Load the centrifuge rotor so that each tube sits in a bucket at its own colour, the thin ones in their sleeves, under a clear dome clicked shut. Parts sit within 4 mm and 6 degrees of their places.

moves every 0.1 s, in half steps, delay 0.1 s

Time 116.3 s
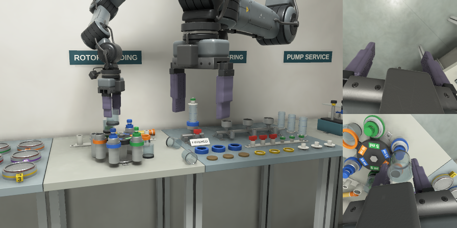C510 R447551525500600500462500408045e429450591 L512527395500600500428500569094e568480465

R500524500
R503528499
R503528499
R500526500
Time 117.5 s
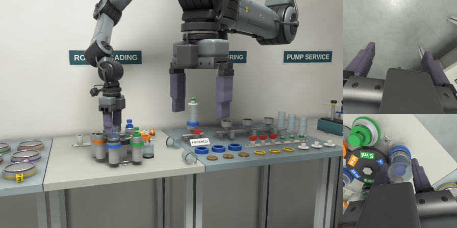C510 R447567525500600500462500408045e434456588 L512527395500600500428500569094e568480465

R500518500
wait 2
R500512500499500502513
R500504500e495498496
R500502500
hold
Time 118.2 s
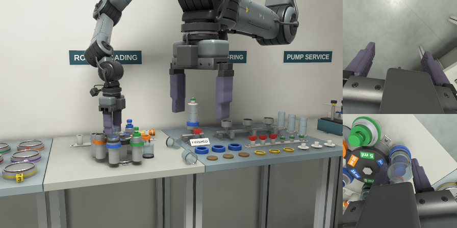C510 R447567525500600500462500407045e433456588 L512527395500600500428500569094e568480465

hold
hold
hold
hold
R500478500
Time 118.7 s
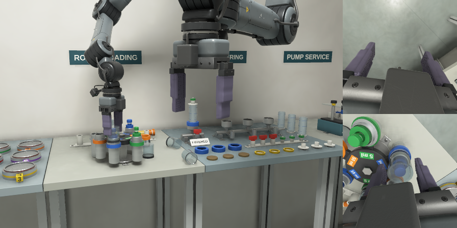C510 R447567525499600500462499407058e433456588 L512527395500600500428500569094e568480465

R502456501500502500505
R514452503499506497500
R534460507494512493500
R564472513489520489500
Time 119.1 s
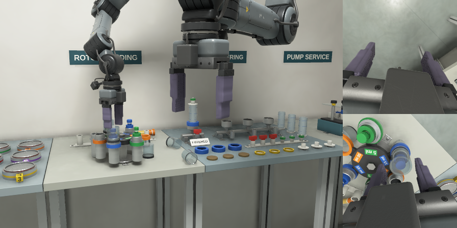C510 R450559526501600498459499409060e431452592 L512527394500600500428500569094e568480465

R589484520486526488500
R601492523484528485500
R599496522484528485500
R585498519486526488500
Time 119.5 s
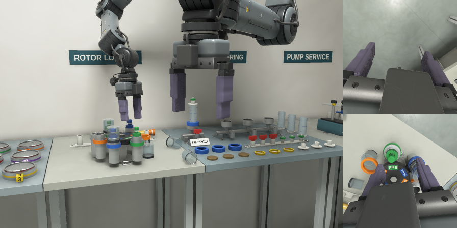C510 R469555530509599487441495419063e436452604 L512527395500600500428500569094e568480465

R571498516489522489500
R558498512490516492500
R554500511490514492500
R567506516488520491500
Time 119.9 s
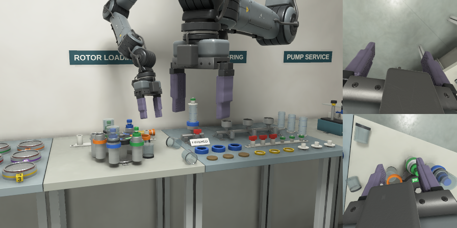C510 R484555533513596477429493430063e440452611 L512527394500600500428500569094e568480465

R583512518486526488500
R593524520484528485500
R589536519484528487500
R578552516484530487500e561536509
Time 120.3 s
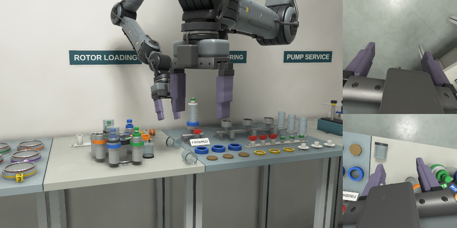C510 R503559537517592464416494446063e451457617 L512527395500600500428500569094e568480465

R564568513482530486500e563540499
R545580507484528487500
R526582504486526488500
R511566500490518492500
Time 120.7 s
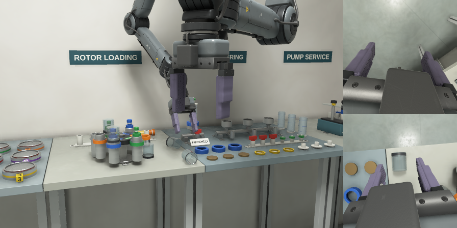C510 R516575539516584449406498467063e466466615 L513527395500600500428500569094e568480465

R502546501495510496500
R498524499
R500508500
hold
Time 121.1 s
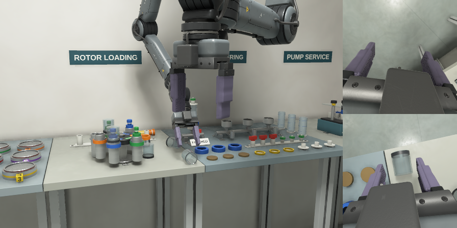C510 R516583539515582445404500473063e470469613 L512527395500600500428500569094e568480465

hold
R499522502501504498500
R497546501501510498500
R500554500500510500500
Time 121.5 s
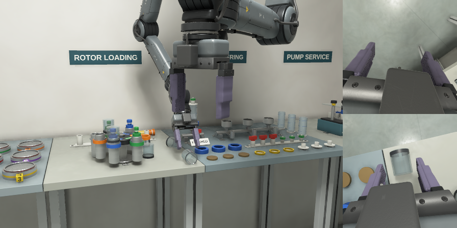C510 R516588539514582444403500477063e473472611 L512527395500600500428500569094e568480465

R500548500500504500471
R500532500500502500500
R498514499
hold
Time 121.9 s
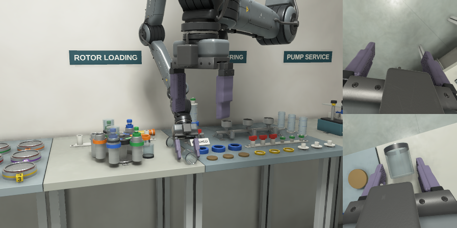C510 R516596539512582444402500479063e478475607 L512527394500600500428500569094e568480465

hold
hold
hold
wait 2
R500486500499496504500
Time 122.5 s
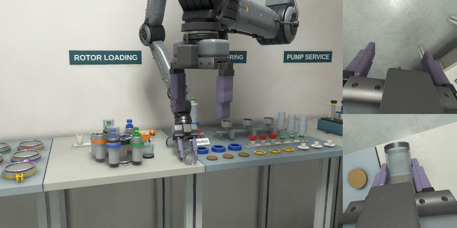C510 R516596539512582444402500479045e478475607 L512527395500600500428500569094e568480465

R500470500500492506500
R499464504503486514500
R497464501502480522500
R496462499500476526500e476490506
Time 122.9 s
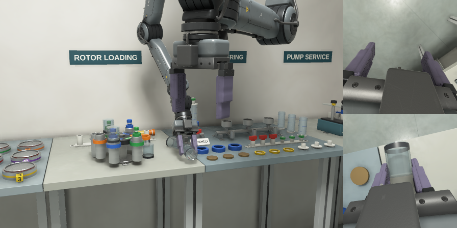C510 R516589540510583446405492471045e474472611 L512527395500600500428500569094e568480465

R496462499502476527500
R493462501502476527500
R496462500502474527500
R494464500502474527500
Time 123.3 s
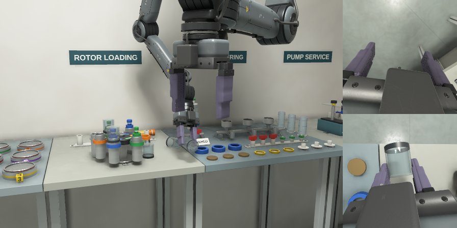C510 R515581540503586448415474453045e469470612 L512527395500600500428500569094e568480465

R494464498502476527500
R494462500502476527500
R492462499500474526500
R490462498500474526500
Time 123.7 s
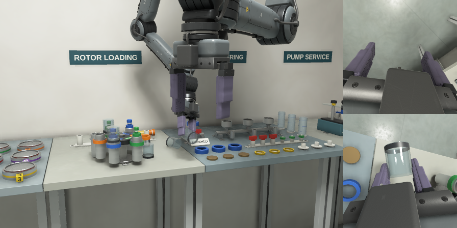C510 R513572540495586450433460437045e467468613 L513527395500600500428500569094e568480465

R488462497502476527500
R488464497502476527500
R486464497502476527500
R484464498502474527500
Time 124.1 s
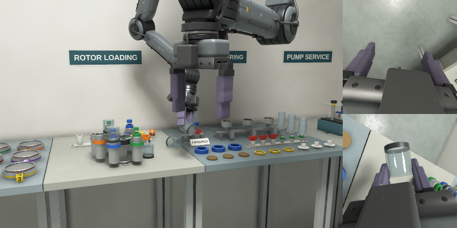C510 R511564539487585450456450426045e466468613 L512527395500600500428500569094e568480465

R482464497502474527500
R481466494502476527500
R479466494502476527500
R476468495502474527500e487498495
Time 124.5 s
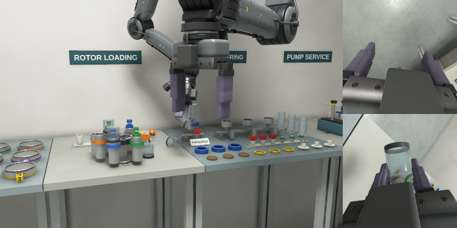C510 R506556538480583448482445418045e465467614 L512527395500600500428500569094e568480465

R473470493500474526500
R469474492500474526500
R468476494502476527500
R464480492502476527500
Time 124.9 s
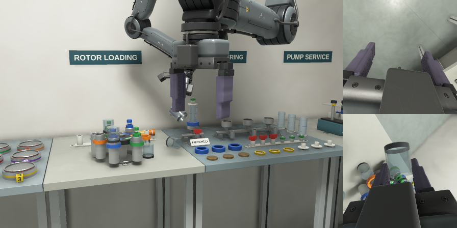C510 R500550537474579445510445417045e461465613 L512527395500600500428500569094e568480465

R463484490502474527500
R462488491502476527500
R464494492501478524500
R469498492502478522500
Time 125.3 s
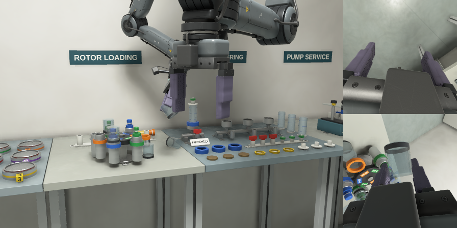C510 R492546535469575441536452420045e457463613 L512527395500600500428500569094e568480465

R471498493503480520500
R469498492503480520500
R464498492501476524500
R461500491500474526500
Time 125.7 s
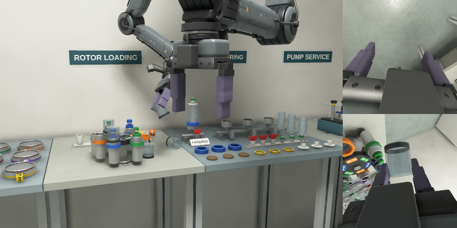C510 R485546533467570437556461427045e453461612 L512527395500600500428500569094e568480465

R461500491502476527500
R463500490503476525500
R462500491503474525500e476488490
R462502491502474527500e477488488
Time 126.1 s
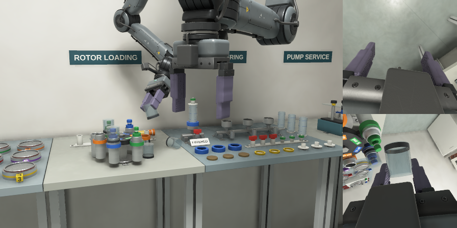C510 R476546531466565432576476440045e448459611 L513527395500600500428500569094e568480465

R463504490500476526500
R466508493501476524500
R470512494504478523500
R481516494501484518500
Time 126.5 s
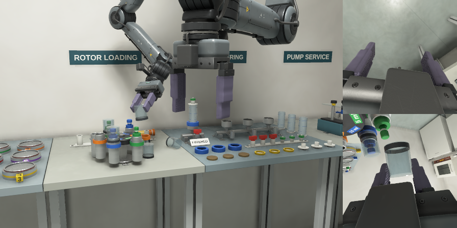C510 R468547530468559426589493456045e444456610 L512527395500600500428500569094e568480465

R493516495500490511500
R498510499
R497504501502498501500
hold
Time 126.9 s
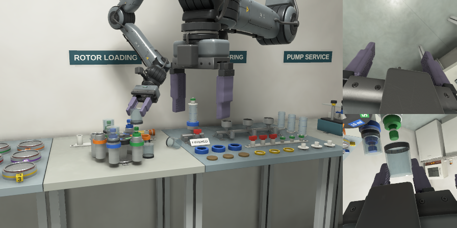C510 R466550529469557424592500462045e445457609 L512527395500600500428500569094e568480465

R500498500500500500500
R503500499
R502510501
R500522500499500502500
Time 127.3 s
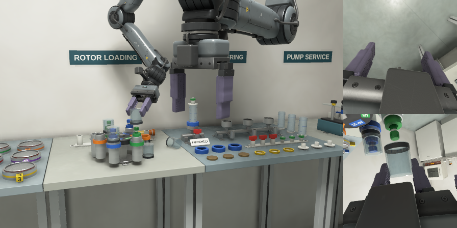C510 R466551529469558424592500462045e445458608 L512527395500600500428500569094e568480465

R500526500
R501526498499500502500
R498526499
R500526500
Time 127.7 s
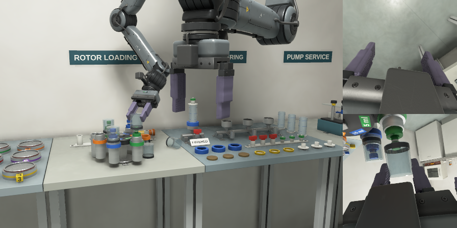C510 R466556529468557424592501462045e448461606 L512527395500600500428500569094e568480465

R502528501
R502528501
R500526500
R498526499
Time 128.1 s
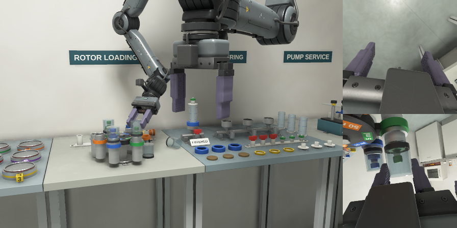C510 R466562529468557424592501462045e451465604 L512527395500600500428500569094e568480465

R500522500
R500516500
R502516501
R500518500
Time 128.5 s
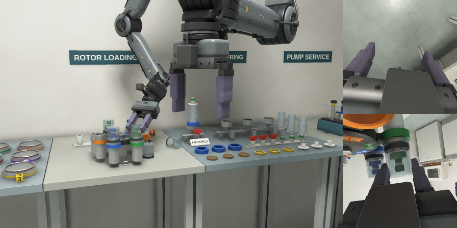C510 R466565529468555423592501462045e453466604 L512527395500600500428500569094e568480465

hold
hold
hold
R500510500503500499513
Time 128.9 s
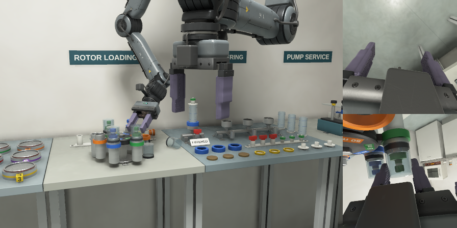C510 R466565529468555423592501462045e453466604 L512527395500600500428500569094e568480465

R500504500
R500502500
hold
hold
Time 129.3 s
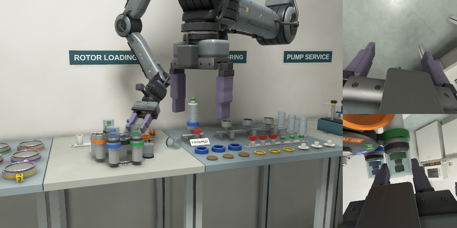C510 R466565529468556423592501462045e453466604 L512527395500600500428500569094e568480465

R500500500502500501500
hold
R500500500
hold
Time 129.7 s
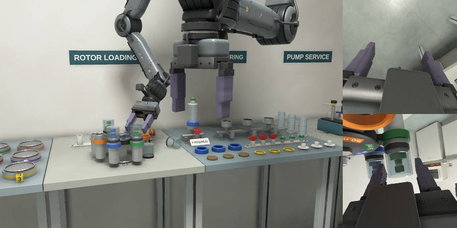C510 R466565529468556424592501462058e453466604 L512527395500600500428500569094e568480465

hold
R500478500e484490502
R499458502
R494452509500502500500
R493456519503504499495
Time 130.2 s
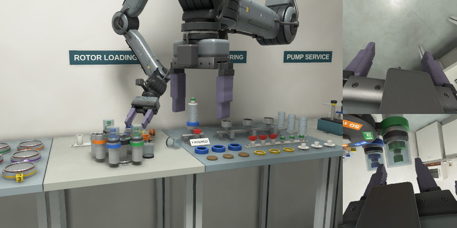C510 R466558530467557424592501461058e448462606 L512527395500600500428500569094e568480465

R482470545505510498500
R471484572506516496500
R468492591506520496500
R469494600508522497500
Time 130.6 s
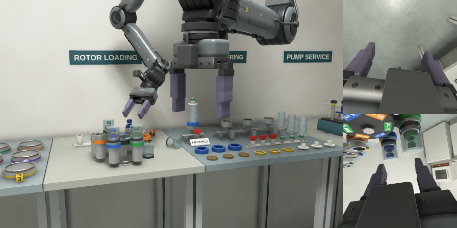C510 R461553544461561431587501451053e446455614 L512527395500600500428500569094e568480465

R472498601510522497500e498472532
R478500603510520496500e498474527
R484500605509520495500
R488500605508522497500
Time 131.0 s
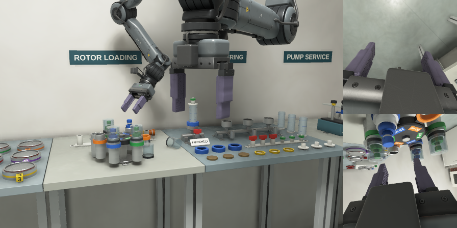C510 R456553567453567442579502438053e446448621 L512527394500600500428500569094e568480465

R495502597508520497500e519482533
R499502584508516497500e521480534
R502500565507514499500e519484529
R503502553505512498500e515490521
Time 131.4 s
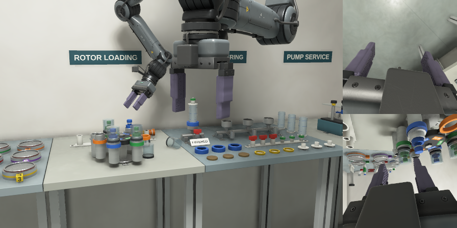C510 R455553586448571453570504429053e450445628 L512527395500600500428500569094e568480465

R508504561505512498500e519490523
R511504580507516499500e524490525
R519508594508518497500e532492528
R523512598509520495500e537492530
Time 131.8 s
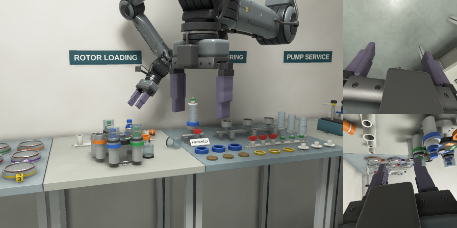C510 R458554603445574463561506421053e456443634 L512527395500600500428500569094e568480465

R532518599510522496500e543498526
R536524598510522496500
R540532594510522496500
R539540587510520496500
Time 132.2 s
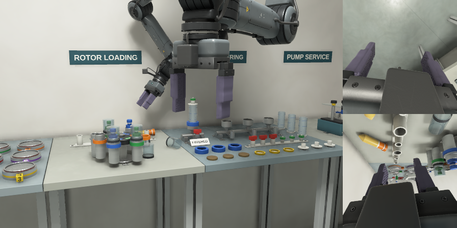C510 R466559625443579478548510413053e466444638 L512527395500600500428500569094e568480465

R540552578510520496500
R539564569510522496500
R530576553510522497500
R521582534508518497500
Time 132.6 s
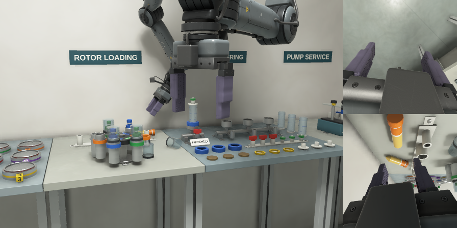C510 R474573641442581492534515407053e479452636 L512527395500600500428500569094e568480465

R511568515506512496500
R503548503503508497500
R499524502503504499500
R500508500
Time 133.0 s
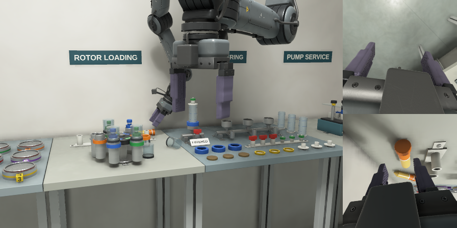C510 R475584643444583498528517405053e487459632 L512527394500600500428500569094e568480465

hold
hold
hold
hold
R500518496
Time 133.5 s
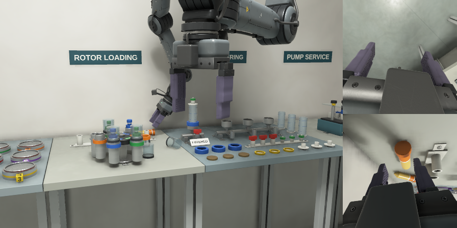C510 R475584643444583499528517406053e486459632 L512527395500600500428500569094e568480465

R501536492
R503540493
R503536499500502500474
R500526500
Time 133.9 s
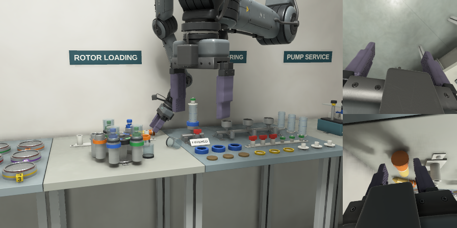C510 R475593642443582499527517405053e494466625 L512527395500600500428500569094e568480465

R501514498
hold
R499500502
hold
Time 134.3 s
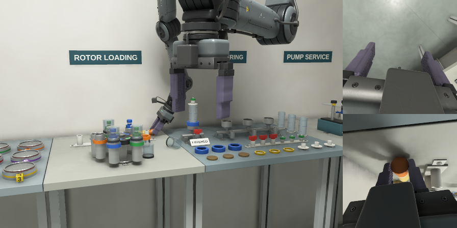C510 R475594642444583499527517405033e496468622 L512527395500600500428500569094e568480465

hold
hold
R500500500500500500490
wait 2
R500478500499502497500
R502456501499504493500
R499438504496506488500
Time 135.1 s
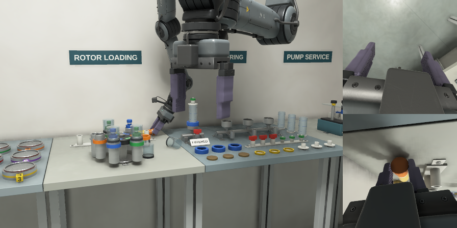C510 R476591641445583500526517405033e489462629 L513527394500600500428500569094e568480465

R501432498492510482500
R500426494492514477500e399418542
R498414488491516475500e391408530
R497404481490516472500
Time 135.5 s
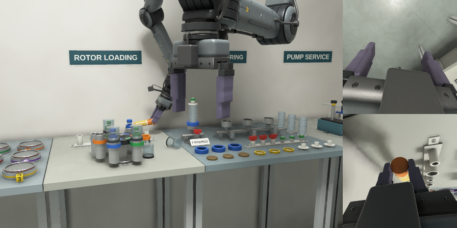C510 R476575641458591500519509402033e467444639 L512527395500600500428500569094e568480465

R493402474489518470500
R490406466489518470500
R486410455490518470500
R480416447490518470500
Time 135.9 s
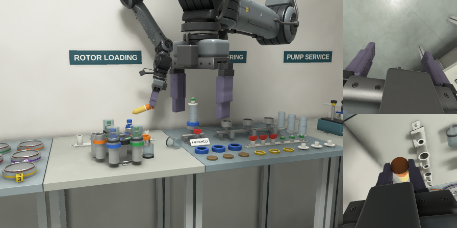C510 R474554634479598497506498400033e445420638 L512527395500600500428500569094e568480465

R474426436489518470500
R471436428489518470500
R467446422489518470500
R463456416490518470500
